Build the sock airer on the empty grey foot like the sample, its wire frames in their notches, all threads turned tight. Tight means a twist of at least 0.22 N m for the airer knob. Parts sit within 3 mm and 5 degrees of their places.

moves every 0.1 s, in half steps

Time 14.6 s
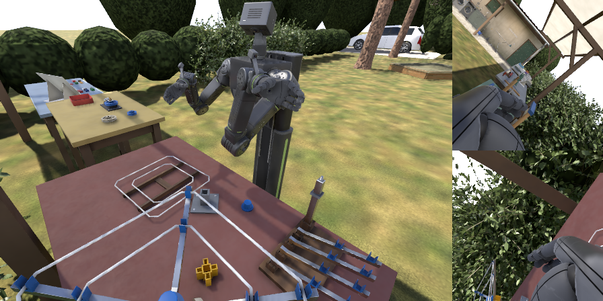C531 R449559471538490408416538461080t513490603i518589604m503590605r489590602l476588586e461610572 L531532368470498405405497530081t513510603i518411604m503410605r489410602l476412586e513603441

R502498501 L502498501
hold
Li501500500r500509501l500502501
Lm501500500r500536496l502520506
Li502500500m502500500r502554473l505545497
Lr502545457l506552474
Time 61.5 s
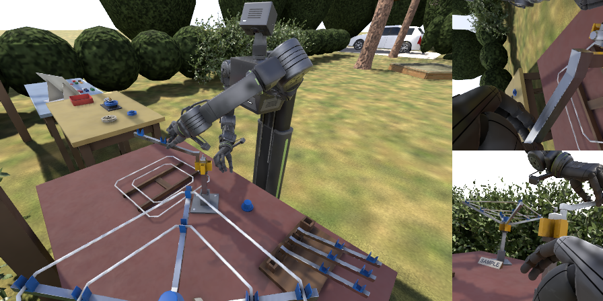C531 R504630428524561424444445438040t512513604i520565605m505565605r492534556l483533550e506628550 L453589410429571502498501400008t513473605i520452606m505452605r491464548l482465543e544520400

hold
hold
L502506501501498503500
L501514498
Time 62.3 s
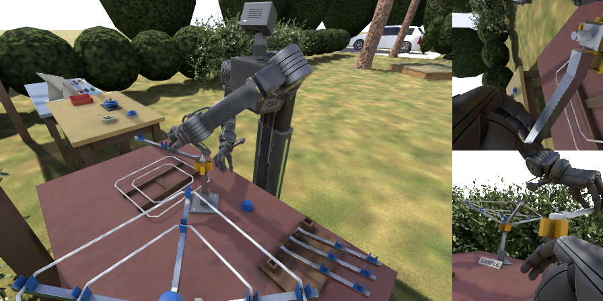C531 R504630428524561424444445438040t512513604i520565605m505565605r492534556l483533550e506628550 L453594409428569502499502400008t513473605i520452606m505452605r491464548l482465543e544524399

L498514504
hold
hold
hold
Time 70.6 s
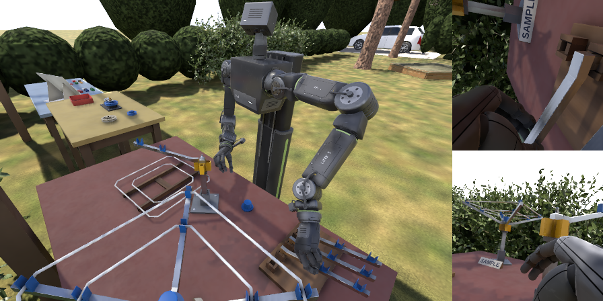C531 R504630428524561424444445438040t512513604i520565605m505565605r492534556l483533550e506628550 L563639331545577454572499569009t513473605i520452607m506451606r492466556l482467550e597547399

Lt500500499i500502499
Lt500493498i499506498m500502499r500500499
Lt501488496i499508497m499503497r500500497l500500498
L502496501i499507498
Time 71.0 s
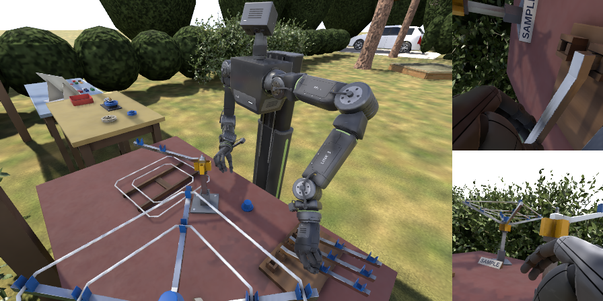C531 R504630428524561424444445438040t512513604i520565605m505565605r492534556l483533550e506628550 L563639331545577454572499569008t513473605i521453606m505452605r492466554l482467549e597547399

L501482503t501489497
L501466503t501490497r500500498l500500498
L501454503i498508497r500500498
L501452503
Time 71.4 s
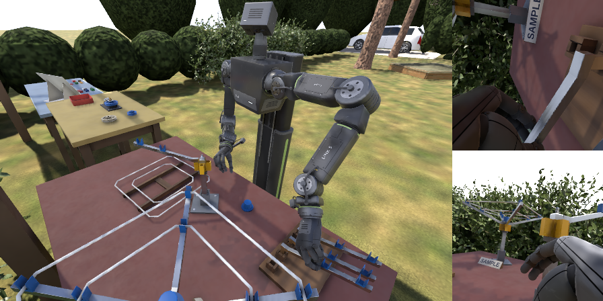C531 R504630428524561424444445438040t512513604i520565605m505565605r492534556l483533550e506628550 L563634331545577454572499569008t513473605i521453606m505452605r492466552l482467547e597543399

L501464503t500490497r500500498l501499498
hold
hold
Lt502490497i498506498m500504499r500499498l500500498
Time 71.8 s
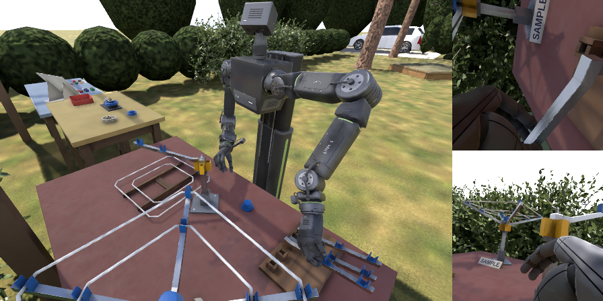C531 R504630428524561424444445438040t512513604i520565605m505565605r492534556l483533550e506628550 L563630331545577454572499569008t512473605i521454606m505452605r492466550l483466545e596538400

hold
L498496504e494496498
L488484514498502499500
L474470526498508499500r499499499l500499500
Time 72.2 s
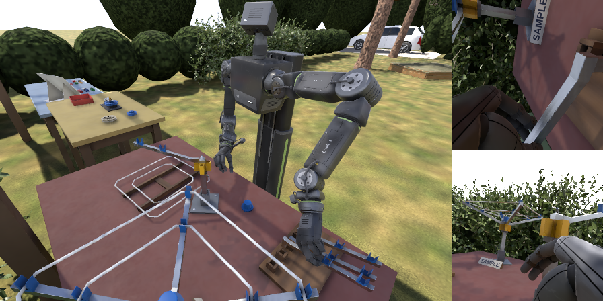C531 R504630428524561424444445438040t512513604i520565605m505565605r492534556l483533550e506628550 L562629332545577454572499569008t512473605i520453606m505452606r492466548l482466544e596538400

L452450543497514501500
L434436555497520501500
L419428564497522501500
L412430565498524499500
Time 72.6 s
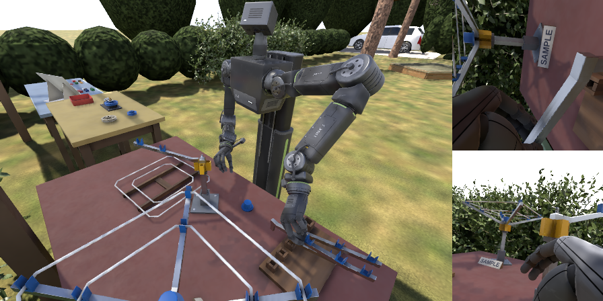C531 R504630428524561424444445438040t512513604i520565605m505565605r492534556l483533550e506628550 L550619341539576448580500561008t512473605i520453606m505452606r491465548l482465544e595529402

L406432565497524501500e483454510
L402436563497526501500
L400438563497526501500
L399440562497526501500
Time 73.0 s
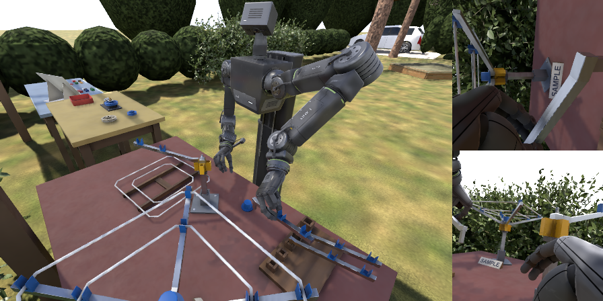C531 R504630428524561424444445438040t512513604i520565605m505565605r492534556l483533550e506628550 L534608351531575442588501548008t512473605i520453606m505452606r491465548l482465544e592522403

L399440562497524501500e474478500
L399440562497524503500e468480498
L399442562495524502500e465480496
L399442562495524502500e461482495
